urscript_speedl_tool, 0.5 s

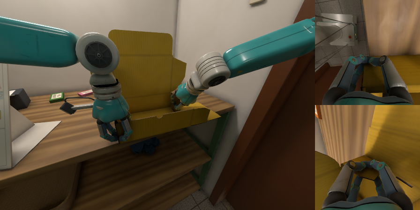R 85 211 415, -28 76 58, -29 51 -81, 3, tips 0 -7 121, 6 0 122, 0 10 123, -7 0 122. L -116 222 228, -1 100 -1, -89 -1 45, 9, tips 0 6 120, 6 0 121, 0 -17 118, -36 0 123. Base. Head -16 28. Camera 1102, 0 46 89, 100 0 0

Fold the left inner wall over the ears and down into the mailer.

speedl(in_tool([0.000, 0.000, 0.000, 0.00, 0.00, 0.00]), a=5) # right
rq_move(255) # right
set_thumb([0.000, 0.000, 0.000]) # right
set_index([0.000, 0.000, 0.000]) # right
set_middle([0.000, 0.000, 0.000]) # right
set_ring([0.000, 0.000, 0.000]) # right
speedl(in_tool([0.004, -0.004, -0.002, 0.07, -0.05, -0.26]), a=5) # left
rq_move(255) # left
set_thumb([0.000, 0.000, 0.000]) # left
set_index([0.000, 0.000, 0.000]) # left
set_middle([0.002, 0.000, -0.002]) # left
set_ring([0.000, -0.002, 0.000]) # left
set_base([0.000, 0.000, 0.000])
set_head([0.00, 0.00])
